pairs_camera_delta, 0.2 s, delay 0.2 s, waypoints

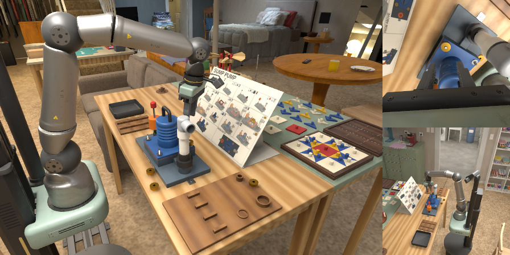R -7 -43 841, -12 85 52, -41 43 -80, 41. Base. Camera 542, -1 -88 -47

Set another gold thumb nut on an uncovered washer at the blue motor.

position x=+0 y=-6 z=-3 rotation rx=+0.0 ry=+0.0 rz=+0.2 | base forward=+0 left=+0 turn_left=+0.0
